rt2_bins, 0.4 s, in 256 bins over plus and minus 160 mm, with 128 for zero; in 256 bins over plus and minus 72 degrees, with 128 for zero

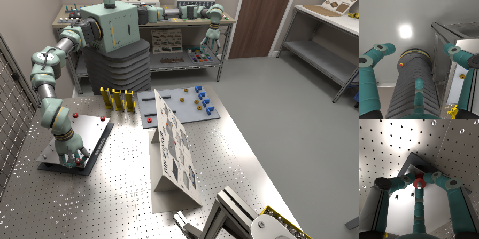R 511 -634 71, 1 0 -100, -83 -56 -1, 18, tips 0 -16 146, 15 9 146, -15 9 146. L 487 424 178, 0 1 -100, 97 -23 0, 94, tips 0 55 146, 47 -27 147, -47 -27 147. Base. Camera 1085 -785 767, -40 60 -69, 80 60 6

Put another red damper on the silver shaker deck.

0 128 128 128 128 128 128 205 128 119 130 138 134 132 118 133 132 128 128 128 128 128 128 88 128 128 128 128 128 128 128 128 128 128 128 128
